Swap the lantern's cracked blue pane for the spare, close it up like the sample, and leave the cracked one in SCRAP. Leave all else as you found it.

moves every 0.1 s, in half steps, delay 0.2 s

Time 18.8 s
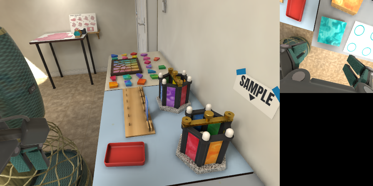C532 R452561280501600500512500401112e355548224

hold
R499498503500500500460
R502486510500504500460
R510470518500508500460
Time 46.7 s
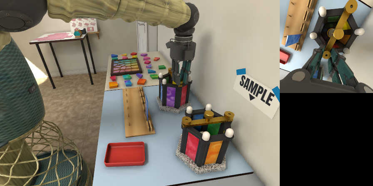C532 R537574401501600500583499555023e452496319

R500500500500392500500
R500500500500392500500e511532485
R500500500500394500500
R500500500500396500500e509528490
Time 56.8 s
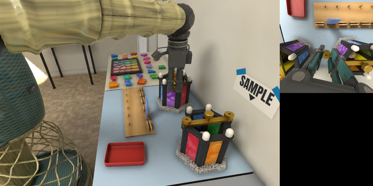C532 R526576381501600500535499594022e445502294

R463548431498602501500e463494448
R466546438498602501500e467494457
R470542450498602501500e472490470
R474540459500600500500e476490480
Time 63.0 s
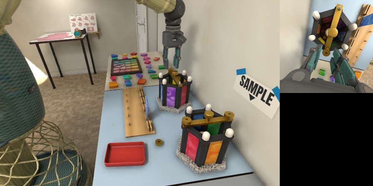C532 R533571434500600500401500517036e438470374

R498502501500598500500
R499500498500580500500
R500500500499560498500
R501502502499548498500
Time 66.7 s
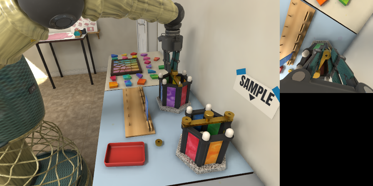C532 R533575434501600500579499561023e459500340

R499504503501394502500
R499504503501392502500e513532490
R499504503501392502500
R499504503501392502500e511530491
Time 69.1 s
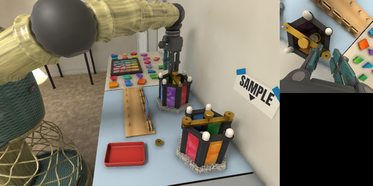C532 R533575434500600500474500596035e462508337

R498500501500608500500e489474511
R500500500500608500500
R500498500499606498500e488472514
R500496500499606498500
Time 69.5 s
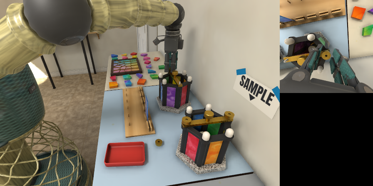C532 R533575434500600500552500586035e460503340

R500500500500608500500e487472516
R500498500500608500500
R498500501500606500500e486470519
R498498501499606498500
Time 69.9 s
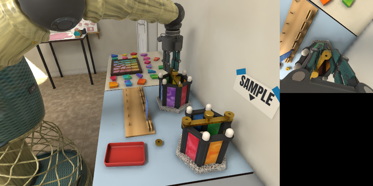C532 R533575434500600500598500522035e457496343

R500500500499606498500e483470522
R500498500500608500500
R500498500500610500500e481468527
R500496500499612498500
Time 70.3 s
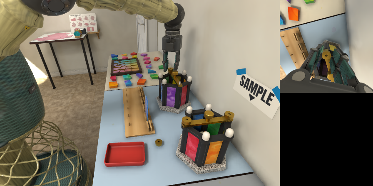C532 R533575434500600500577500437035e454489348

R499498503499612498500e480466534
R498500501500614500500
R500500500500616500500
R500498500499616498500e473468544
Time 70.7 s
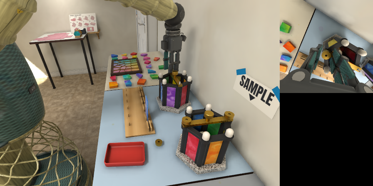C532 R533575434500600500514500401035e449482356

R500496500499618498500
R499500498500618500500
R500498500500618500500e472474553
R499498503499616498500
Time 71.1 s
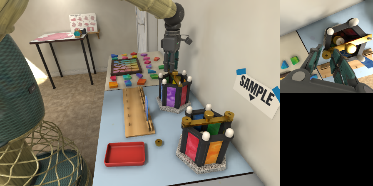C532 R533575434500600500425500434035e443475367

R500498500499616498500e470480558
R500500500499618498500
R500498500500618500500e470488562
R500498500500618500500
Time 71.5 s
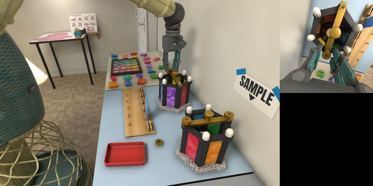C532 R533575434500600500400500506035e436471380

R500498500499618498500e471494564
R500498500499598498480
R498500501500552500500
R500500500500516500500
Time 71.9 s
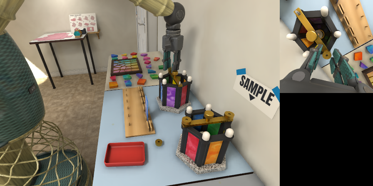C532 R533575434500600500441500580035e431469393

hold
hold
hold
R499500498500448500490
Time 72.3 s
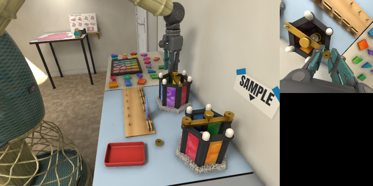C532 R533575434500600500453500588022e430469394

R499502498500400500500
R501502497500382500500
R501502497500380500500
R501502497501380502500e533514430
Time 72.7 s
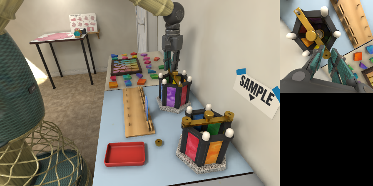C532 R533575434501600500407501538022e433469386

R501502497499382503500
R501502497501382502500e534522432
R501502497501380502500
R501502497501380502500e535530438
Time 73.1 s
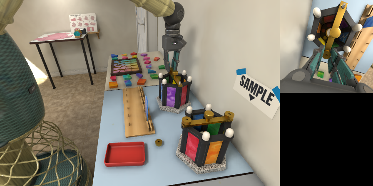C532 R533575434501600500407501462022e440472372

R501502497499382503500
R501502497499382503500e533534445
R501502497501380502500
R501502497501382502500
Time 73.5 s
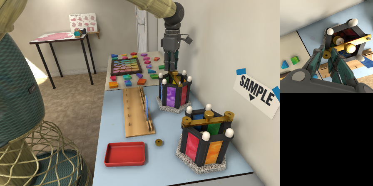C532 R533574434501600500471500404022e446478360

R501502497501386502500e525538457
R501502497501386502500
R501502497501386502500e525540461
R501502497500388500500
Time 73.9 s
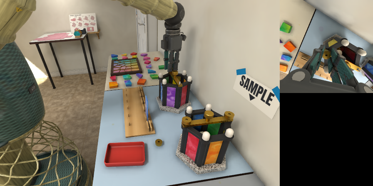C532 R533574434500600500554500416022e451485351

R501502497500392500500e522538469
R501502497501392502500
R501502497501392502500
R501502497500392500500e519536477
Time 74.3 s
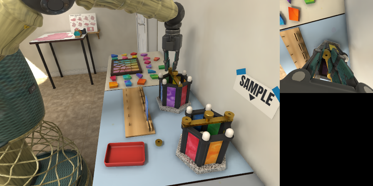C532 R533574434500600500598500482022e456493345

R501502497500392500500
R501502497501392502500e516536480
R502502499501392502500
R502502499501392502500e515534485
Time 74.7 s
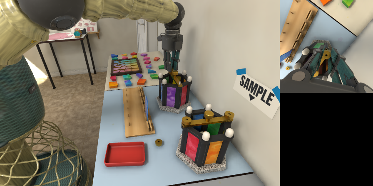C532 R533574434500600500574500567022e459500341

R501502497500392500500
R501502497500392500500e514532486
R501502497500394500500
R501502497500396500500e511530491
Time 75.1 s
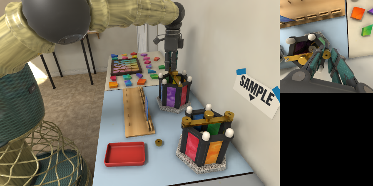C532 R533574434500600500513500599022e461506338

R502502499498396501500
R502502499498396501500e510530494
R502502499500410500512e513536490
R502502499500448500500
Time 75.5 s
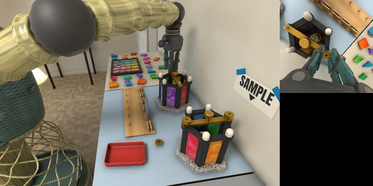C532 R533574434501600500440500580022e463512336

hold
R498498501
hold
hold
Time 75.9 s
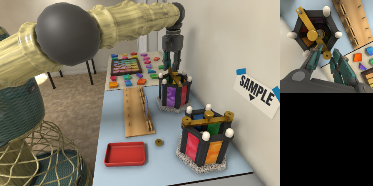C532 R533574433501600500423501564034e464514335

hold
hold
R500500500500542500500e499496503
R500500500500584500500
R498500501500602500500e494482507
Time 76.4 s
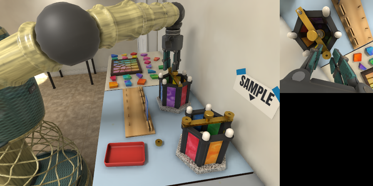C532 R533574433501600500432500573034e464514335

R499498503500602500500
R500500500500602500500e494480507
R500498500499606498500
R498500501499608498500e490474508
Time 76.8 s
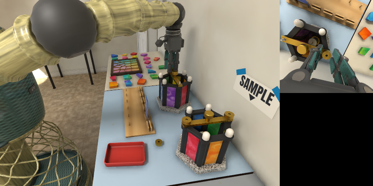C532 R533574433500600500501500600034e463509337

R498500501500606500500
R500500500500606500500e489474511
R500498500500608500500
R498498501499608498500e488472514
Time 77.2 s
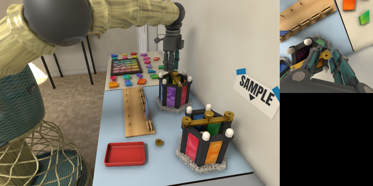C532 R533575433500600500573500568034e461504339

R498498501499606498500
R500500500500606500500e487472516
R500498500500608500500
R500500500499608498500e486470519
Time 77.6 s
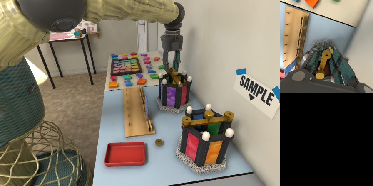C532 R533575434500600500599500484034e458497342

R500498500499608498500
R500500500500610500500
R498498501500612500500e481468527
R499498503499612498500
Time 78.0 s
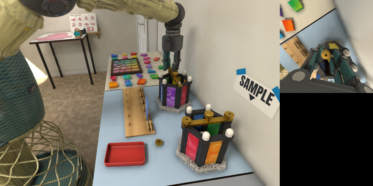C532 R533575433500600500564500423034e454490347

R500500500499612498500e481468532
R500498500500612500500
R500500500500612500500
R500498500499614498500e476468540
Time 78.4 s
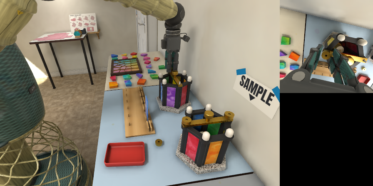C532 R533575434500600500474500403034e450483354

R498498501499616498500
R500498500500618500500
R500500500500618500500e471474551
R499500503499618498500
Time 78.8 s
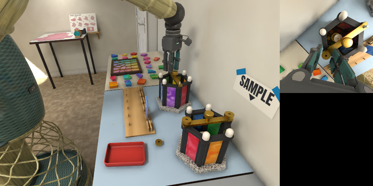C532 R533575434500600500414500449034e444476365

R500498500499618498500e471478555
R498496501499618498500
R500500500500610500500
R500500500500584500500e479490543
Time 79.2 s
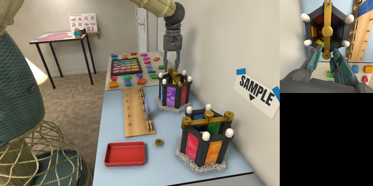C532 R533575434500600500406500534034e438471377

R500500500499560498500
R499498498499550498500
R498500501500548500500e480498541
R501500502500540500481e472500564
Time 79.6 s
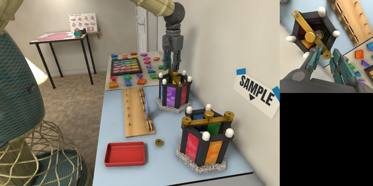C532 R533575434500600500437500577034e434469386

R501500502500522500500
hold
hold
hold
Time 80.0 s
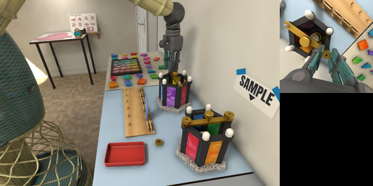C532 R533575434500600500453500588024e430469394

hold
R499498498500450500500
R499500498498402501500
R498500496500384500500
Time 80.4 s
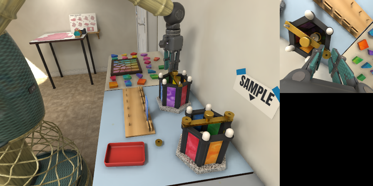C532 R533575434500600500432500573024e431469392

R500500496500382500500e530508431
R500500496498380501500
R500500496499380503500
R501500497501382502500e534520432
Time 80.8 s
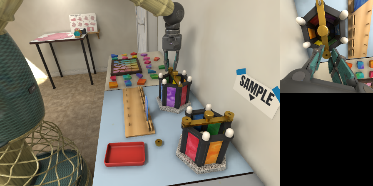C532 R533575434501600500400501505024e436471379

R501500497501382502500
R503500497501382502500e535528438
R503500497499382503500
R503500497498380501500e531534446
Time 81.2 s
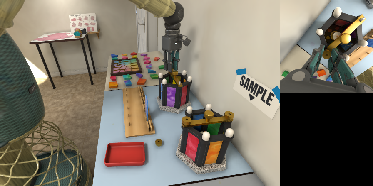C532 R533575434500600500433500426024e443475366

R503500497500380500500
R503500497501384502500
R504500498500386500500e525536461
R502500499500386500500
